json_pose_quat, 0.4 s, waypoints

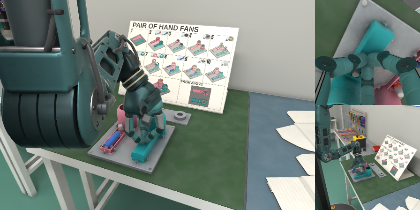R 262 84 50, 1 -1 -100, -43 90 -1, 0, tips 0 -8 150, 6 4 150, -7 4 150. Base. Camera -22 -267 422, 59 62 -51, 72 -69 0
{"arm": {"position": [0.262, 0.084, 0.050], "rotation": [0.004, -0.221, 0.975, -0.004], "gripper": 0.000, "thumb": [0.000, -0.008, 0.150], "index": [0.006, 0.004, 0.150], "middle": [-0.007, 0.004, 0.150]}, "base": [0.000, 0.000, 0.000]}

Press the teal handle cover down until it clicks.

{"arm": {"position": [0.261, 0.086, 0.053], "rotation": [0.001, -0.222, 0.975, -0.002], "gripper": 0.040, "thumb": [0.000, -0.037, 0.154], "index": [0.031, 0.018, 0.154], "middle": [-0.032, 0.018, 0.154]}}
